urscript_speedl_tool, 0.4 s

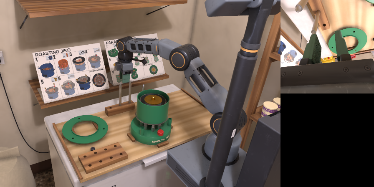R -47 676 1268, -1 100 0, 37 1 -93, 30. Base. Camera 925, 3 52 86, 100 -5 0

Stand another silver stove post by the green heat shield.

speedl(in_tool([-0.043, -0.066, 0.030, -0.01, 0.00, -0.63]), a=5)
rq_move(173)
set_base([0.000, 0.000, 0.000])
